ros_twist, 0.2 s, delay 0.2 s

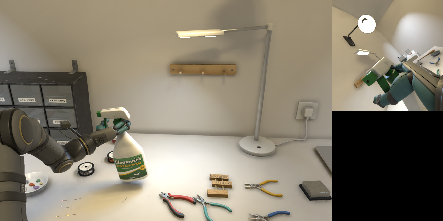R 492 374 247, 80 60 8, 58 -80 16, 58, tips 13 5 104, 19 79 106, 3 74 105. Camera 55 -414 679, 58 70 -41, 77 -64 -1

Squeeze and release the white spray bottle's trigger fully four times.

twist: {linear: {x: 0.000, y: 0.000, z: 0.000}, angular: {x: 0.00, y: 0.00, z: 0.00}}
gripper: {position: 0.059}
thumb: {thumb_x: 0.000, thumb_y: 0.000, thumb_z: 0.000}
index: {index_x: -0.004, index_y: 0.006, index_z: -0.002}
middle: {middle_x: 0.000, middle_y: 0.000, middle_z: 0.000}
